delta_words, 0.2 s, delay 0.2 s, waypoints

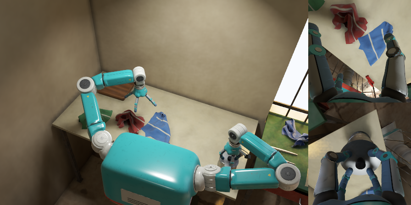R 401 1289 868, 1 100 -1, -100 1 8, 51, tips 0 -31 123, 33 0 124, 0 33 124, -33 0 123. L -81 1222 1219, 0 100 0, 36 0 93, 126, tips 0 73 123, 96 0 109, 0 -73 123, -96 0 109. Base. Camera 1460, 0 71 71, 100 0 0

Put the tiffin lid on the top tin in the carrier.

R left 1 up 5 tipaway 0 open 60t500475500i532500497m500539495r460500495 L right 1 tipaway 0t500500500i500500500m500501500r500500500 B500500501
